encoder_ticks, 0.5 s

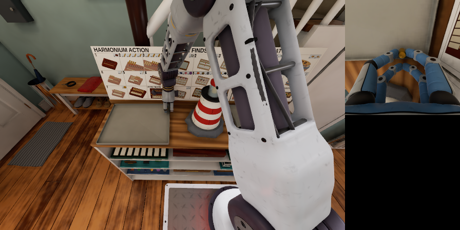R joints -24 40 104 0 36 23, 792 222 33, 0 0 -100, 100 0 0, 11, tips 19 -14 146, 18 13 146, -18 6 146, -18 -6 146. Torso joints 404. Base. Camera 292 191 552, 66 1 -76, 2 -100 0
1780,2498,3235,2049,2459,2313,11,19,-14,146,18,13,146,-18,6,146,-18,-6,146,404,0,0,2048

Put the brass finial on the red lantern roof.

1780,2391,3204,2049,2599,2313,0,19,-6,143,18,1,141,-18,-5,141,-18,5,141,404,0,0,2048
